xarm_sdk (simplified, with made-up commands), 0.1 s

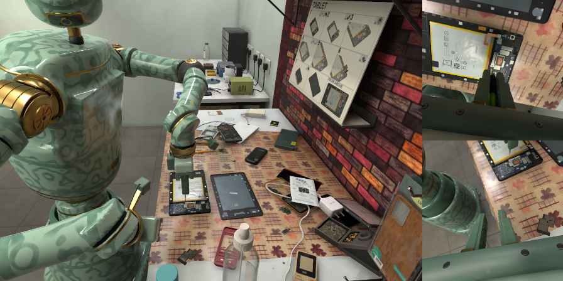R 361 -287 70, 0 68 -74, 100 0 0, 20. L 426 -124 64, 1 1 -100, 20 -98 0, 10. Base. Camera 552 -714 553, -8 87 -48, 100 10 1
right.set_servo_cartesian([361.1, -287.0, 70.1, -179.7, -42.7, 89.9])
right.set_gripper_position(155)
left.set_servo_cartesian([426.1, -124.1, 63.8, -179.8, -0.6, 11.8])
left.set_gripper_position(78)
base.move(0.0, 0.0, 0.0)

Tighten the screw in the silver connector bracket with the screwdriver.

right.set_servo_cartesian([361.0, -286.9, 70.1, -179.7, -42.7, 89.9])
left.set_servo_cartesian([425.6, -123.2, 61.2, -179.8, -0.6, 11.8])
left.set_gripper_position(0)
base.move(0.0, -0.1, 0.0)
